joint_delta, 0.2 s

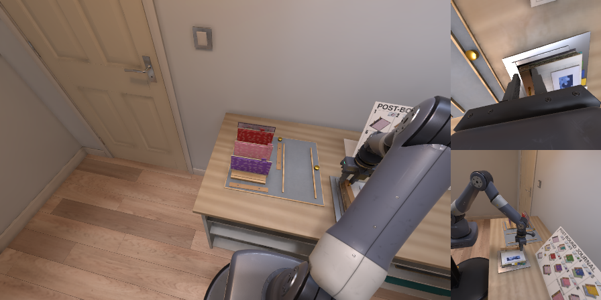R joints 26 52 78 0 50 -26, 517 -224 54, 0 -1 -100, 0 -100 1, 27. Torso joints 510. Base. Camera 16 170 731, 62 14 -77, 22 -97 0

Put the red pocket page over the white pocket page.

R500452494509554490488 B500500500
